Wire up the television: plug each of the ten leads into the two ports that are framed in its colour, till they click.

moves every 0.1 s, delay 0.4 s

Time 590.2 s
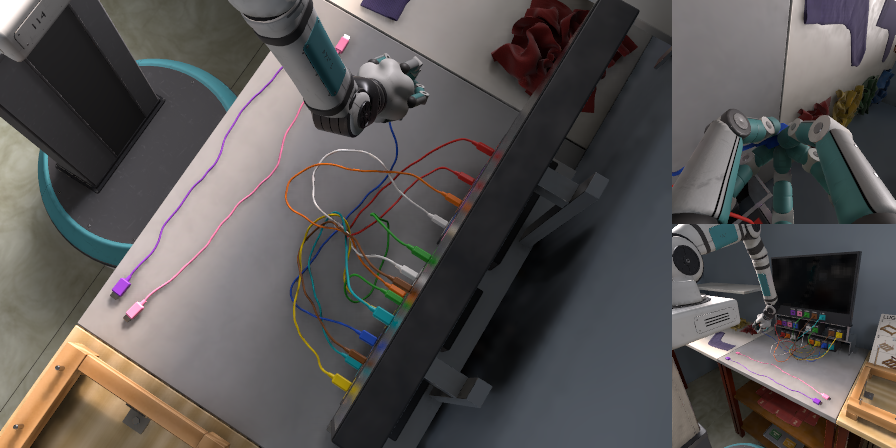C576 R531782384550572549585448490010t500480646i506495639m505507640r493507641l481499645e462643368

R490491486502519498500
R491492485502519498500
R491493485502518498500
R491493483502518498500
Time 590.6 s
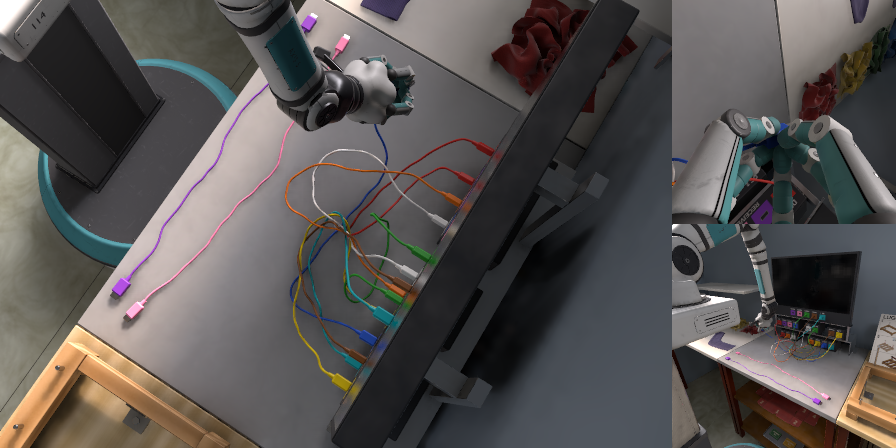C576 R527777378562569536578447466010t500480646i506495639m505507640r493507641l481499645e459637368

R491494482502519497500t500515491l520488491
R491496482502519497500
R492496482502518497500
R492496481501518497500
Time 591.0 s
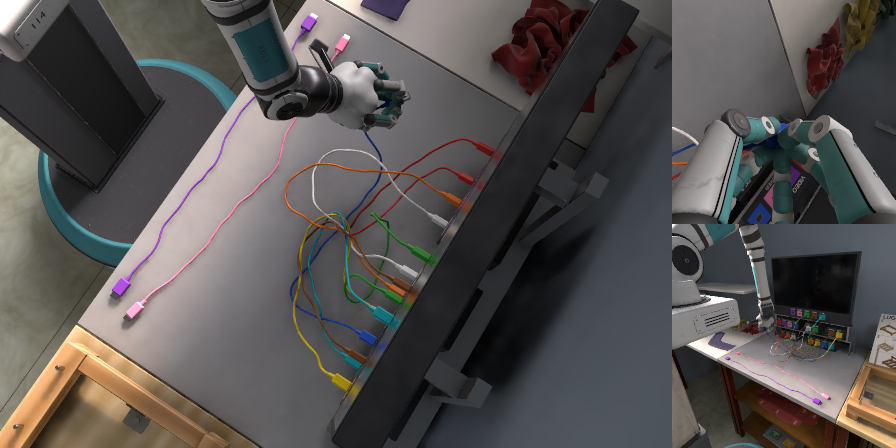C576 R524774371572567519564447444010t500480646i506495639m505507640r493507641l481499645e457633368

R492497480501519497500
R493498480501519497500
R493499480501518497500
R494499479500518497500
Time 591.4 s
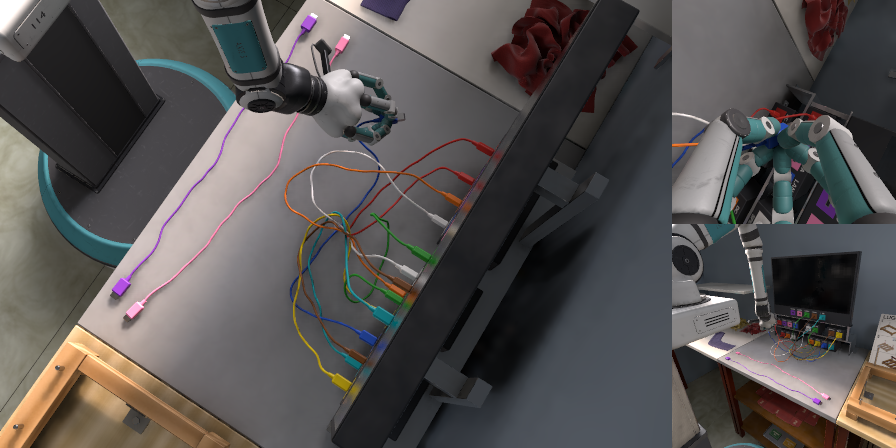C576 R521773362577563500544446428010t500480646i506495639m505507640r493507641l481499645e457633369

R495499479500517498500
R498500480500516498500
R501501479500515497500
R507505478500513498500
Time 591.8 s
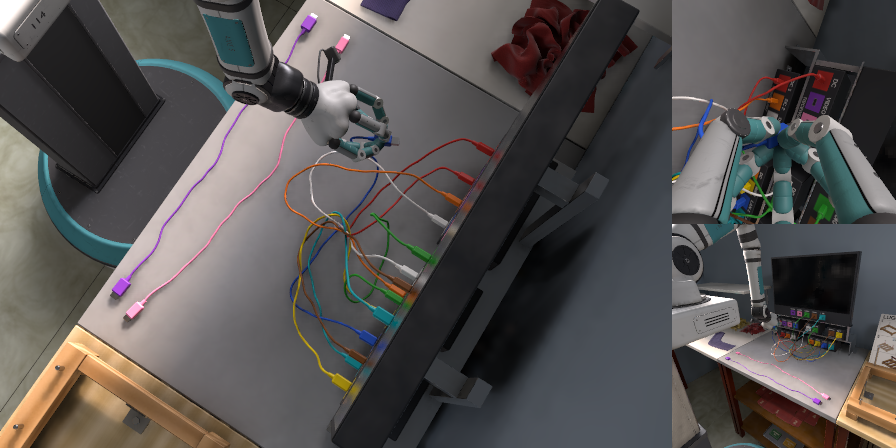C576 R519773353577560479520446418010t500480646i506495639m505507640r493507641l481499645e458634370

R513508477500510498500
R516509479499507499500
R518509481499505499500
R520510484
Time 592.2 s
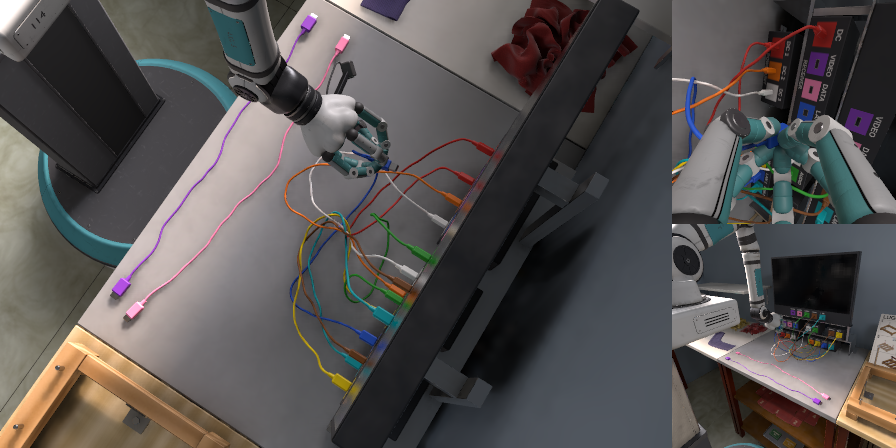C576 R520774343573558463500446416010t500480646i506496639m505507640r493507641l481499645e460637371

R520511486500501500500
R517509489
R513506492
R507503495
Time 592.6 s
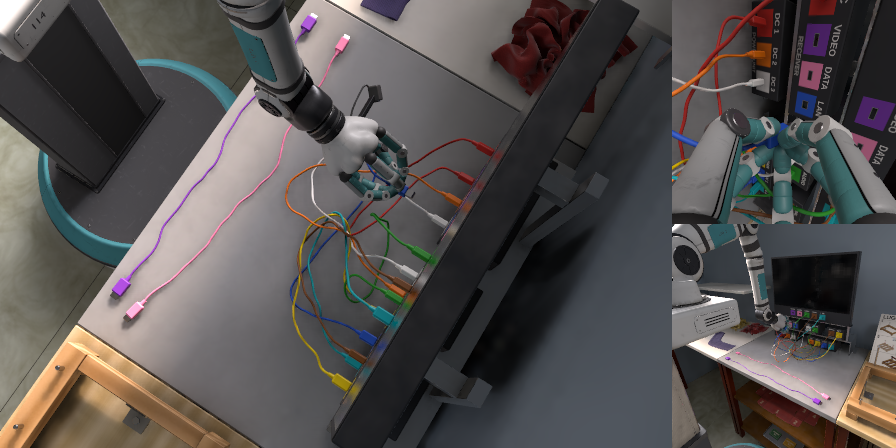C576 R528778335571556457492446416010t500480646i506496639m505507640r493507641l481499645e463644369

R502500498
hold
hold
R501499498502500502500
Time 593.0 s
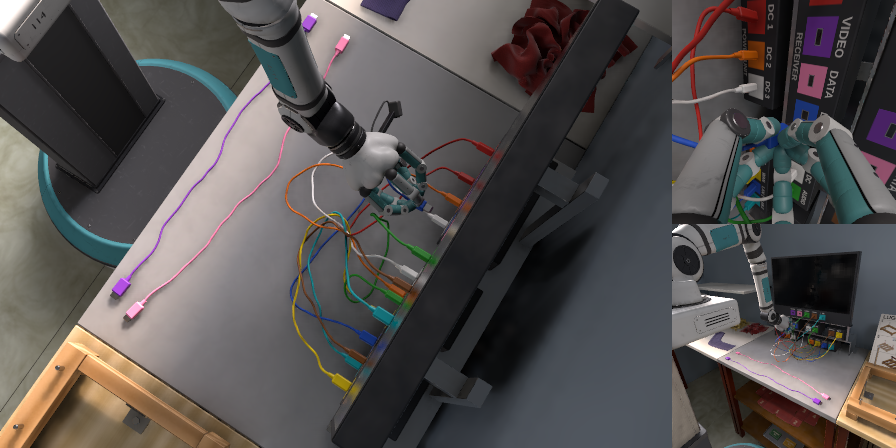C576 R535782331570557457492446416010t500480646i506496639m505507640r493507641l481499645e464648368

R503498497504500504500
R505497495505500505500
R505497495506500506500
R505497495506500507500
R505497495505500506500
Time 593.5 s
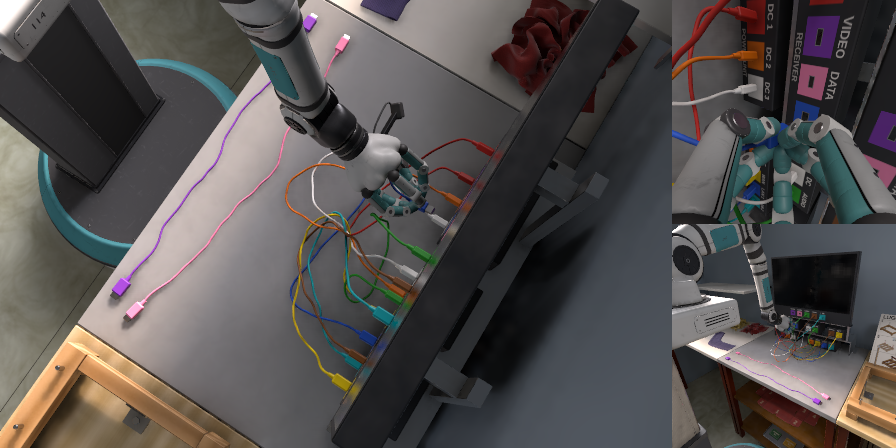C576 R535782331569559458493447415010t500480646i506496639m505507640r493507641l481499645e463647368

R505497495504500505500
R506498495504500504500t500516491l519488491
R506498495503500503500
R506498495502499502500
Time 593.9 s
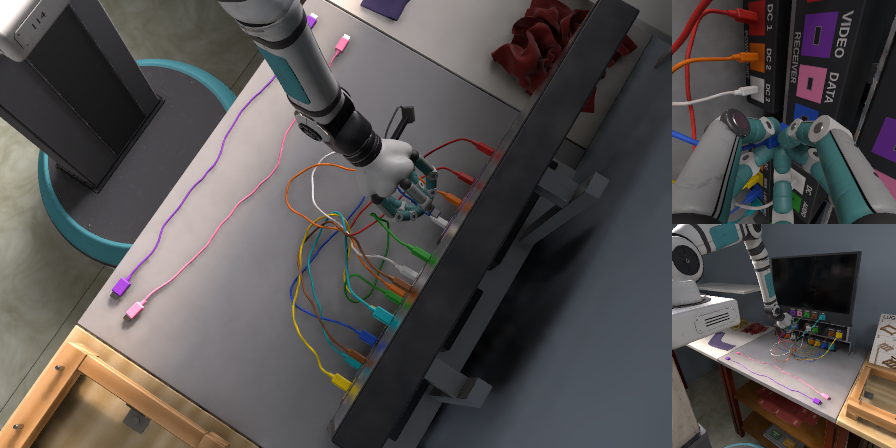C576 R538782329563568463498454411010t500480646i506496639m505507640r493507641l481499645e462644367

R505498496
R503499497
R502499497
R503499497
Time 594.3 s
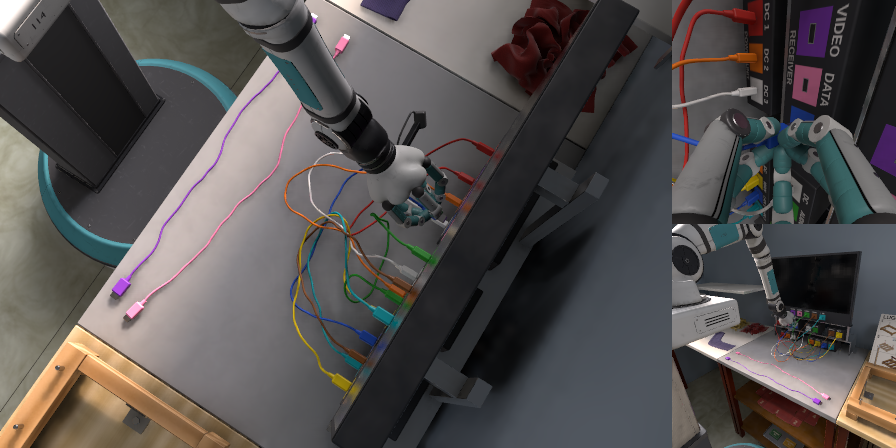C576 R541781327559573466500458409010t500480646i506496639m505507640r493507641l481499645e461644366

hold
hold
hold
R501498498498500501500
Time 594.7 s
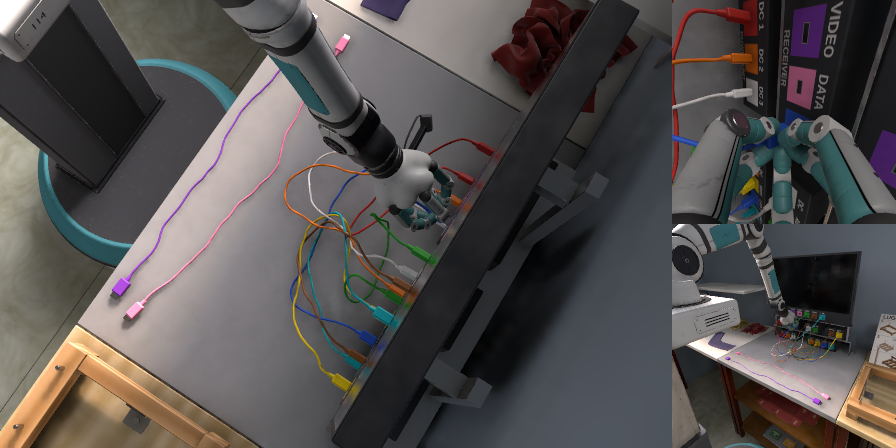C576 R543781326559574467501459409010t500480646i506495639m505507640r493507641l481499645e461645365

R501497498496500502500
R502497499495500503500
R503498500494501503500
R502499499
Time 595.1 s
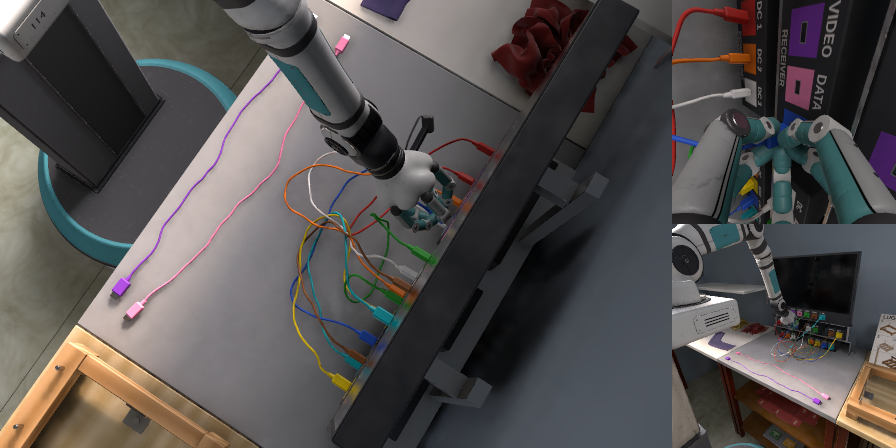C576 R543781326558574467501459409010t500480646i506495639m505507640r493507641l481499645e462645366

R501500496502500498500r505498497
R500500495506500495500r507495495l519490491
R499498494507500494500
R499498496507500495500
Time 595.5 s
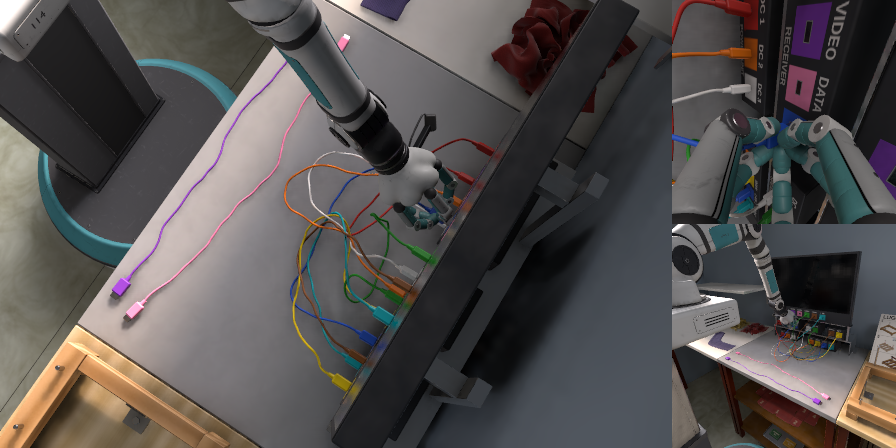C576 R544781326555574462503452412010t500480646i506496639m504507640r492507641l480498645e463646368

R500497497506500496500
R502498499502500498500
R503499500496500501500
R503499500493500503500
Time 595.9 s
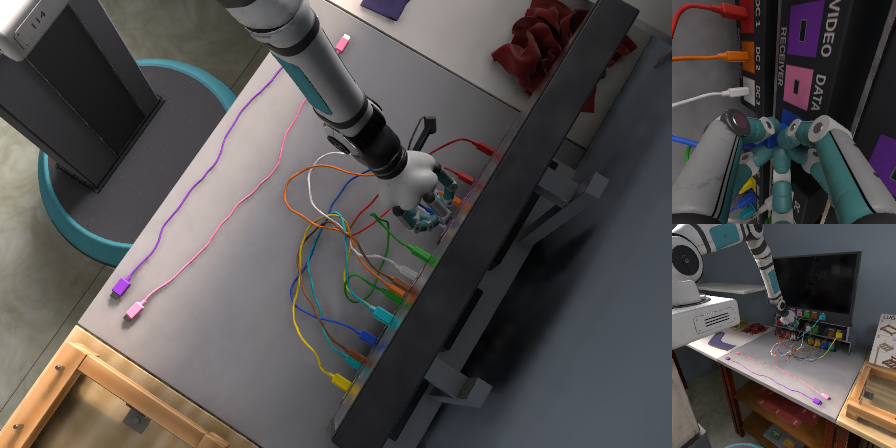C576 R544781325559574468501460408009t500480646i506495639m505507640r493506641l480499645e461645364

R503499499493500504500
R502498498495500503500
hold
hold
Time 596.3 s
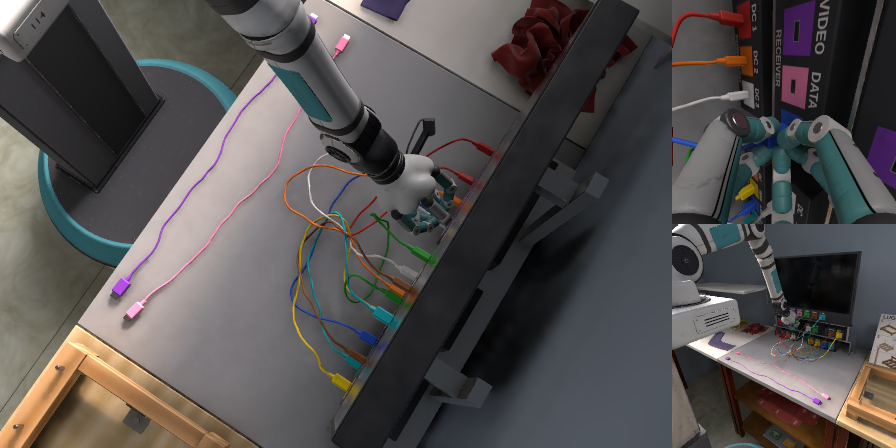C576 R544781325559574468501460408010t500480646i505495639m504507640r492506641l480499645e462646365

hold
R502499497497500497500t500522486i491506494m494490492r510491491l524491488
R502499497493500492500t500523485i490506492m493489490r511489489l526491486
R502499498490501487500t500522486
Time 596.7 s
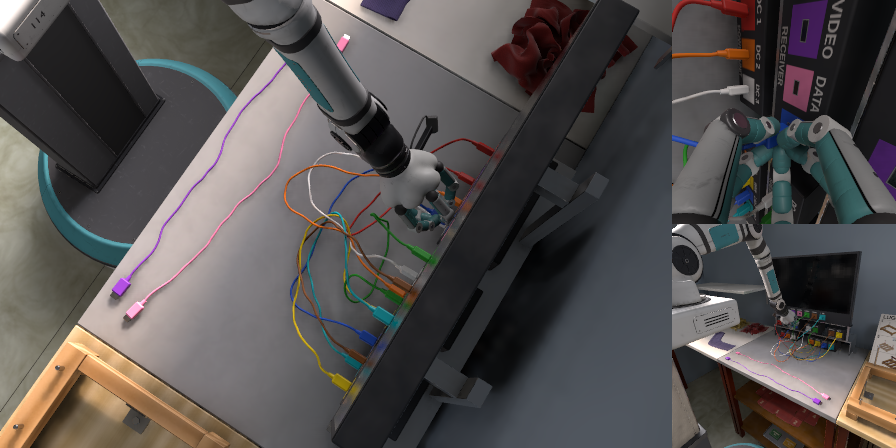C576 R544781325556575464503455411010t500480646i505495639m504507640r492506641l480499645e462646366

R502499498489501485500
R503497498491500488500
R504495497i495506496m494490492r510492492l527489486
R506495496
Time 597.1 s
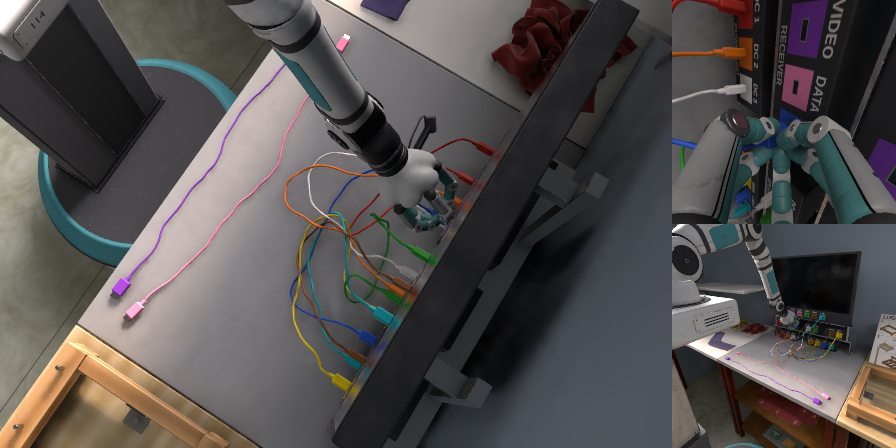C576 R544781325561569460500450413009t500481646i504496638m503507639r492506641l480499645e463648367

R507497496
R508498495i497505497l527488486
R508498493
R508499492t500519489r512489489l527503483
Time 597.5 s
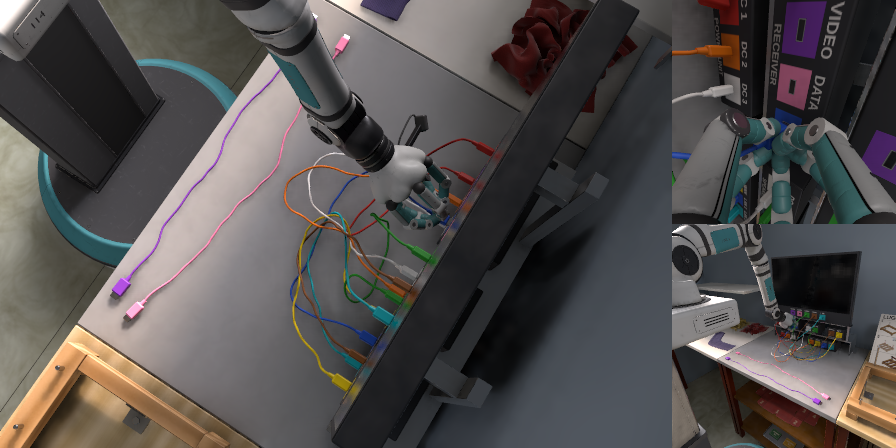C576 R544781325568558455493443418009t500481645i500496635m504506639r492506641l480499645e464651368

R508498492
R510498491
R512499491
R511499491
